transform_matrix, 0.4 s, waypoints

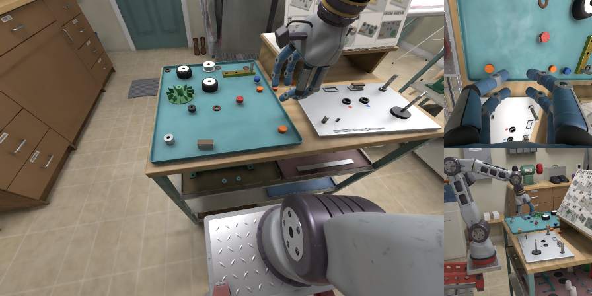R 625 -34 102, 22 7 -97, 96 12 23, 28, tips 18 -22 146, 18 22 147, -18 21 146, -18 -22 147. Base. Camera 318 179 317, 57 -9 -81, -16 -99 0
matrix: -0.137 0.965 0.225 0.625 0.990 0.125 0.068 -0.034 0.037 0.232 -0.972 0.102; gripper: 0.028; thumb: 0.018 -0.022 0.146; index: 0.018 0.022 0.147; middle: -0.018 0.021 0.146; ring: -0.018 -0.022 0.147
base: 0.000 0.000 0.000

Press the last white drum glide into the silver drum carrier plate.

matrix: -0.634 0.736 0.239 0.613 0.771 0.625 0.121 0.007 -0.060 0.261 -0.963 0.100; gripper: 0.029; thumb: 0.018 -0.023 0.146; middle: -0.018 0.021 0.147
